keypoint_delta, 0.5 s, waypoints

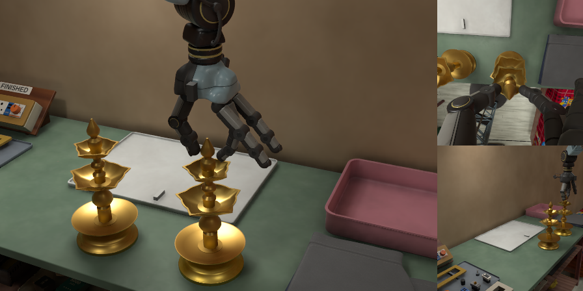R -30 498 942, 0 100 0, 91 0 -40, 35, tips 0 -30 176, 30 124 157, 0 28 178, -30 124 157. Base. Camera 780, -1 46 89, 100 2 0

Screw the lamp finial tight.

R500500501502499453499499548t500500500i500501500m500500500r500501500
